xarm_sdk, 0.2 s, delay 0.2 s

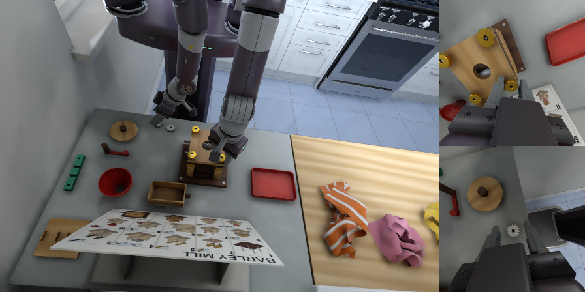R 257 -80 52, -2 -50 -87, -100 3 0, 52. L 457 167 142, 0 0 -100, 56 83 0, 33. Base. Camera 804 91 716, -56 9 -83, -5 99 15
right.set_servo_cartesian([257.0, -80.4, 52.4, 179.7, -29.7, -91.7])
right.set_gripper_position(474)
left.set_servo_cartesian([457.0, 167.4, 142.5, -179.8, 0.0, 146.0])
left.set_gripper_position(303)
base.move(0.0, 0.0, 0.0)

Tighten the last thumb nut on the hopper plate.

right.set_servo_cartesian([256.9, -80.3, 52.5, 179.7, -29.7, -91.6])
left.set_servo_cartesian([457.1, 167.6, 142.5, -179.8, 0.0, 145.5])
left.set_gripper_position(4)
base.move(0.0, -0.1, 0.0)
